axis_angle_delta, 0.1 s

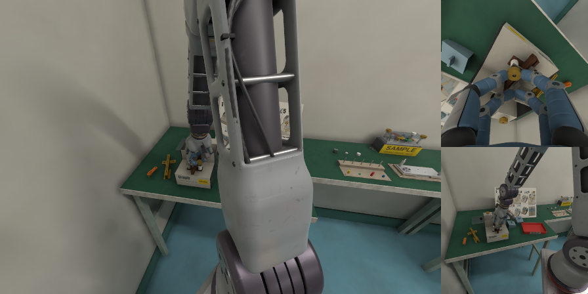R 689 -234 927, 27 -12 -96, 39 92 0, 18, tips 18 -17 146, 18 17 147, -18 6 143, -18 -7 143. Base. Head -50 37. Camera 270 123 1388, 51 -62 -60, -77 -64 0

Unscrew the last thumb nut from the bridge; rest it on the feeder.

position: 0.0 0.4 0.0; rotation: 0.00 0.00 1.00 13.5; gripper: 0.3; thumb: 0.0 1.0 -0.4; index: 0.0 -1.4 -0.5; middle: 0.0 -0.2 -0.1; ring: 0.0 0.2 -0.1
base: 0.0 0.0 0.0
